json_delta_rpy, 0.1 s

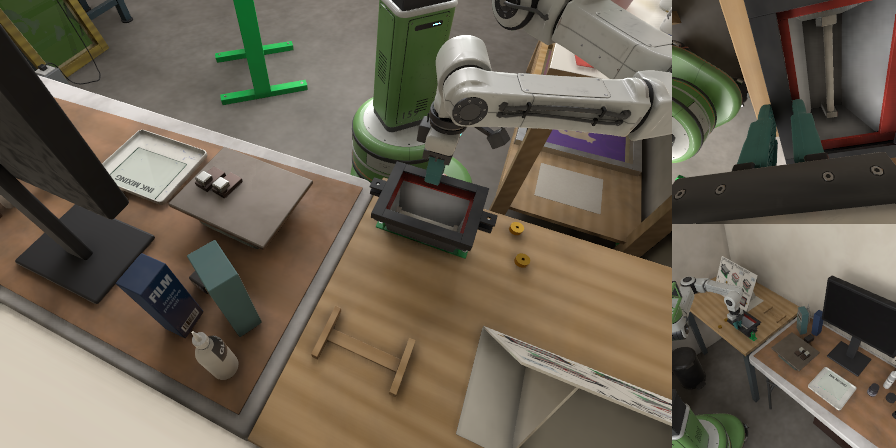R 536 -286 133, 0 0 -100, 71 -71 0, 20. Base. Camera 957 -636 692, -55 18 -81, 35 94 -3

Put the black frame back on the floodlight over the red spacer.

{"arm": {"grip": 0.00}}
